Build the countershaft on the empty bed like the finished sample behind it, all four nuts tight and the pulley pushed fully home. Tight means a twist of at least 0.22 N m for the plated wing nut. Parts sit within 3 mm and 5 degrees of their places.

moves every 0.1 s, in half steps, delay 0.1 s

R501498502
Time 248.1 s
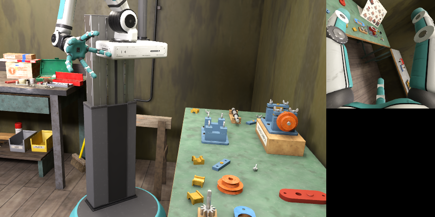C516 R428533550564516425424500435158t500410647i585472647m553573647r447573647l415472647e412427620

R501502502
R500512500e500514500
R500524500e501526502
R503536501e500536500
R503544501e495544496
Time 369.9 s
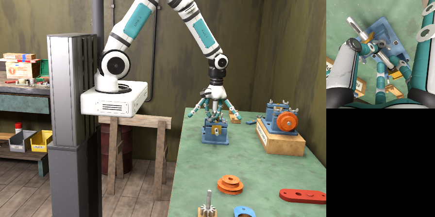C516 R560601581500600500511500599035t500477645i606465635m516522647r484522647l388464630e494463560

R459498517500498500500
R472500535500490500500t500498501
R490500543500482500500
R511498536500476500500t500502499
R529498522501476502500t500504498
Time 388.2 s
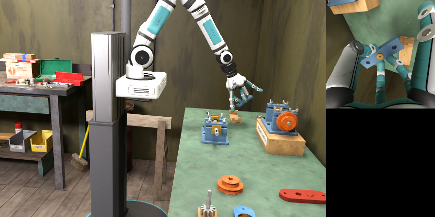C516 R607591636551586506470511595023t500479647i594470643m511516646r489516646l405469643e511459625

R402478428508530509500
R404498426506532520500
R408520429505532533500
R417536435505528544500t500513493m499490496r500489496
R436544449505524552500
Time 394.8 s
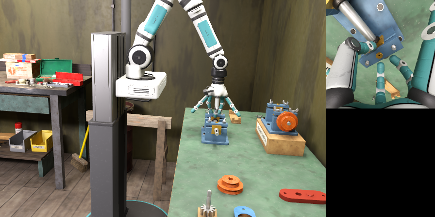C516 R568605610500600497512503599039t500473647i612464630m517522647r484522647l392465634e510459617

R497458499501498490500t500502499m499499499r501499499
R507440503498500475500t500505498i499500501m497496498r503496498l498499498
R523428509498498456500t500502500i501500499m499498500r501498500l498499498
R544430519499494443500t500501500m499499500r501499500
R566442531500492438500t500504498i499500500m497497498r503497498l500500499
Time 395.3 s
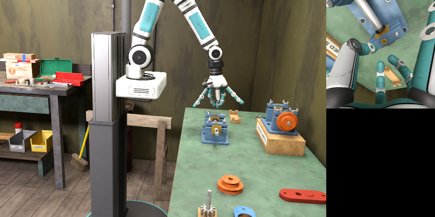C516 R572592611519598496511502599030t500478646i611464631m514519646r486519646l389464631e494453619

R584460541501490440500t500500501i502499498m499500500r501499500l498499498
R595480550501488447500t500501500m499499500r501499500l498499498
R600494559503488460500t500504498i501500499m498497499r502497499l499500499
R600500566501488473500t500499501i502499498m501500501r499500501l498499498
R598504572502486484500t500501500m500499500r500499500
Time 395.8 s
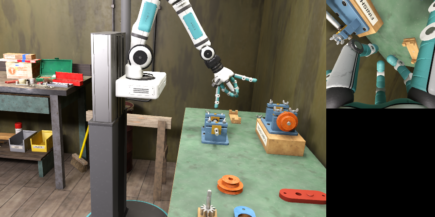C516 R596582623564576501501498600025t500480645i611464631m512517645r488517645l389464631e494453621

R595508576503486493500t500504499i501500499m498497499r502497499l501500500
R591518581503486501500t500498501i502500498m500501501r499501501l499500498
R590536587502486511500r499502501
R585554590500486522500i504499496l497499498
R578568590495488529500i504499496l499500500
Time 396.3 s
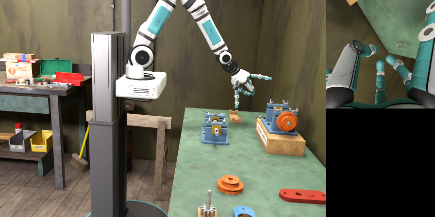C516 R623586645566574511488497599025t500479646i610465632m512517646r488517646l389464630e517462627

R566570583494490535500l499500500
R553562573491492537500
R545554566491492537500
R535544554492492536500
R526532540491494534500
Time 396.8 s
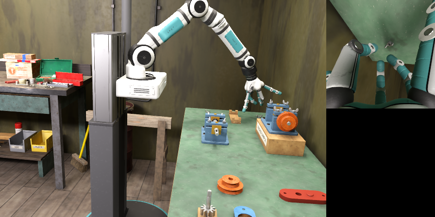C516 R640605667538592510480498598027t500478647i610465632m512518647r487518646l387463629e540483639

R522524533492496532500
R520522530491498530500
R514516522493498529500
R509510513493498526500
R503502505495500515500
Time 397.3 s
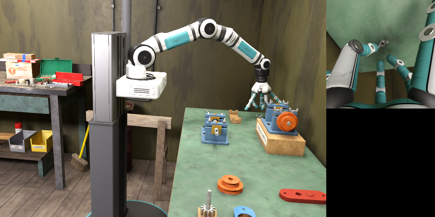C516 R646613676507600502477499597027t500478647i610465632m512518647r487518646l387463629e553507646

R498498501498500504500
hold
hold
hold
hold
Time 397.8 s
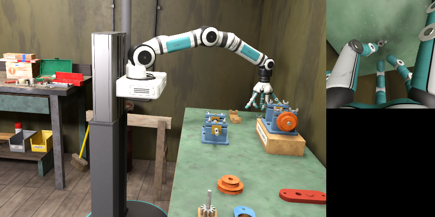C516 R647613677500600500476500597027t500478647i610465632m512518647r487518646l387463629e555514647

R498502497
R495510496
R495526496
R496540498
R499548498
R499544498
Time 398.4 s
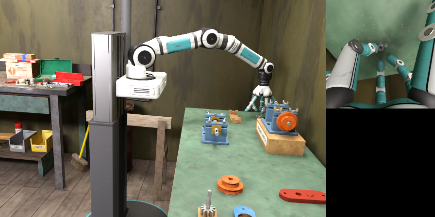C516 R646619677500600500477500597027t500478647i610465632m512518647r487518646l387463629e556518647

R497530499
R496514498
hold
Rm501500500
Rt500502500i503499497m499498500r501499500
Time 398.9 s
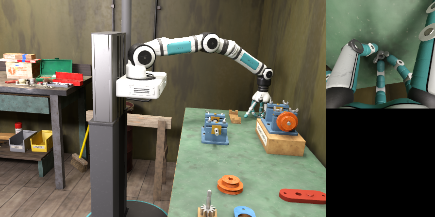C516 R646626677500600500477500597027t500478647i610465632m512518647r487518646l387463629e557522647

Rt500505500m497496500r503496500
R497502499
Rt500505500m497496500r503496500
Rt500505500m497496500r503496500
Rt500505500m497496500r503496500
Rm498497500r503496500
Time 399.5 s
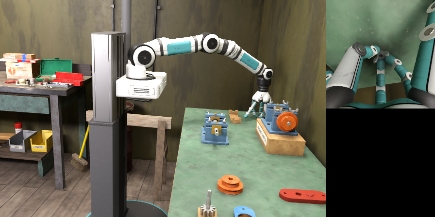C516 R646626677500600500477500597015t500484647i610465632m509513647r491513647l387463629e557523648

Rt500502499m499498499r501498499
Rt500506496i501499499m497496497r502496497l502500502
Rt500509494i498500502m495493495r504494495l505501505
Rt500510495i495501504l507502506
Rt500509495i493502506l507502506
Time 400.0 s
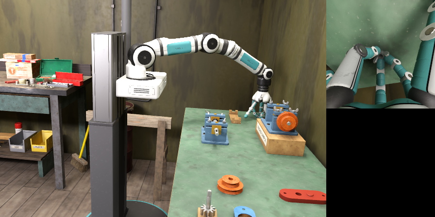C516 R646627677500600500477500597012t500486646i610464632m508512647r492511646l389464631e557523648

Ri494502505l506502505
Ri494502505l506502505
Rl506502504
R496500498
R496496498
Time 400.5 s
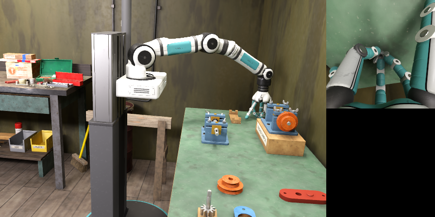C516 R646627677500600500477500597012t500486646i601467639m508512646r492511646l398467639e557523648

R496488498l504502503
R494468494503500493500m497493496l506502503
R490448492506500487500
R482438483506502480500
R475440476506502477500l504501502
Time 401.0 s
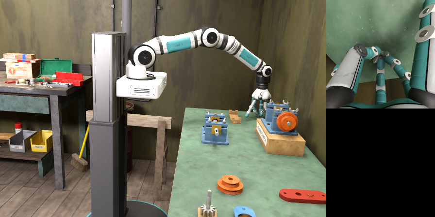C516 R646621677505600502477499597012t500486646i600467640m508512646r492511646l406470643e555513646

R471440474508502476500
R464440466510504475500
R452438455509508473500
R442436445509508473500
R430436433507508474500
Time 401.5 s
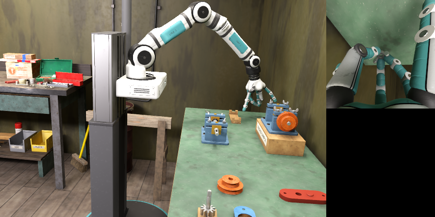C516 R638604668530595509480497598012t500486646i600467640m508512646r492511646l410471645e540483639

R418436422506512477500
R410450413505514482500
R407470408501512487500
R407486408499512496500
R408496410498514504500
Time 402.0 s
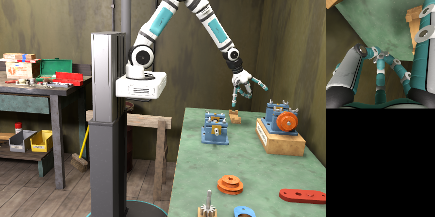C516 R616589647550586509490495599012t500486646i600467640m508512646r492511646l410471645e516461628

R409500409495514510500
R410500406495514518500
R413504407495514529500
R415512410496514541500
R428526423497512547500
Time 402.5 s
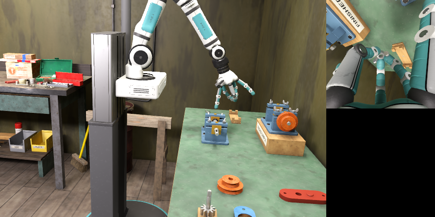C516 R591589622540592500503498600012t500486646i600467640m508512646r492511646l410471645e500455621

R444542436500510550500
R465540458501508545500
R483526478500504533500
R492512491500502519500
R495502496500500507500
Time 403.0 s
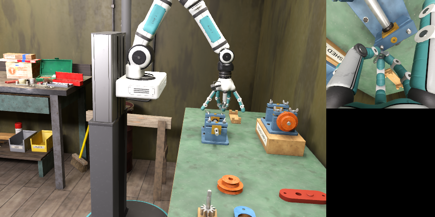C516 R577598608502600499512501599012t500486646i600467640m508512646r492511646l410471645e509458616

hold
hold
R499502498
R499506498502500499500
R497510499
